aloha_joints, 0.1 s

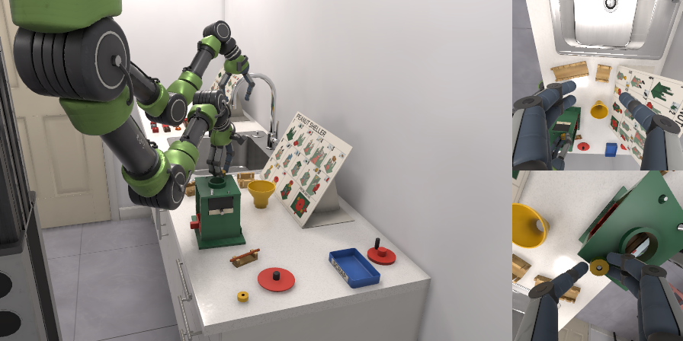R joints -56 31 83 -9 -76 -167, 439 284 181, -2 -2 -100, -74 -68 3, 27, tips 0 -22 145, 12 22 146, -12 22 146. L joints 41 43 90 27 -100 148, 578 589 332, 0 0 -100, 100 -6 0, 62, tips 0 40 146, 12 -39 147, -12 -39 147. Torso joints 774. Base. Camera 115 -904 709, 32 86 -39, 94 -33 3
[0.717, 0.745, 1.563, 0.475, -1.741, 2.585, 0.49, 0.000, 0.040, 0.146, 0.012, -0.039, 0.147, -0.012, -0.039, 0.147, -0.978, 0.539, 1.450, -0.150, -1.335, -2.923, 0.21, 0.000, -0.022, 0.145, 0.012, 0.022, 0.146, -0.012, 0.022, 0.146, 0.774, 0.000, 0.000, 0.000]

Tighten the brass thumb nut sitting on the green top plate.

[0.717, 0.745, 1.564, 0.475, -1.741, 2.585, 0.49, 0.000, 0.041, 0.145, 0.012, -0.039, 0.147, -0.012, -0.039, 0.147, -0.995, 0.545, 1.437, -0.250, -1.360, -2.770, 0.16, 0.000, -0.018, 0.145, 0.012, 0.018, 0.146, -0.012, 0.018, 0.146, 0.774, 0.000, 0.000, 0.000]
